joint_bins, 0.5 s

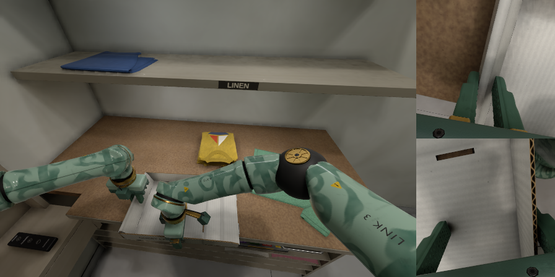R joints 85 -14 -116 79 -121 77 -19, 354 119 13, 3 0 -100, -100 -8 -3, 88. L joints 62 58 -77 108 96 -95 80, 425 290 43, 1 -1 -100, 4 -100 1, 17. Torso joints 337. Base. Head 6 40. Camera 148 7 583, 76 8 -64, 10 -100 0

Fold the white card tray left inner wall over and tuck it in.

128 128 128 129 128 128 129 202 129 131 130 130 134 129 124 17 128 128 128 128 128 128
